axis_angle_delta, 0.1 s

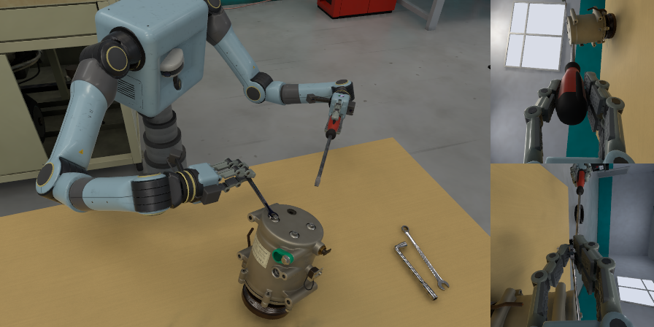R 546 -353 224, 40 87 -29, 19 23 95, 5. L 633 23 155, 17 -98 10, 2 -10 -99, 30. Camera 851 -938 824, -35 67 -65, 88 47 1

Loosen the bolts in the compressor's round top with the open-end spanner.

right position: 0.3 0.8 -0.4; rotation: -0.05 -0.37 -0.93 4.3; gripper: 0.0
left position: 0.0 0.0 0.0; rotation: -0.96 -0.21 0.20 0.1; gripper: 0.1
